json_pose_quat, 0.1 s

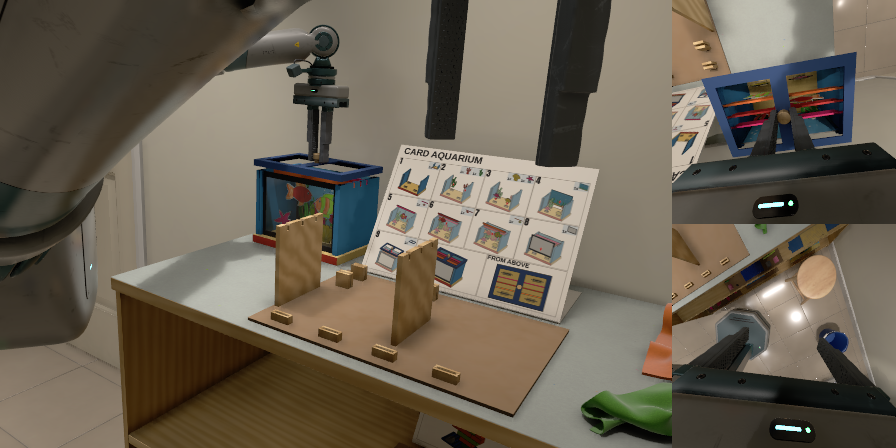R 419 -384 384, 0 -1 -100, 0 -100 1, 128. L 602 538 223, 0 0 -100, -55 84 0, 22. Base. Camera 174 -728 423, 34 90 -26, 94 -34 5
{"right": {"position": [0.419, -0.384, 0.384], "rotation": [0.004, 1.000, 0.000, -0.001], "gripper": 0.128}, "left": {"position": [0.602, 0.538, 0.223], "rotation": [0.000, -0.285, 0.959, 0.001], "gripper": 0.022}, "base": [0.000, 0.000, 0.000]}

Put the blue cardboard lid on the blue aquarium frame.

{"left": {"position": [0.602, 0.537, 0.220], "gripper": 0.013}}
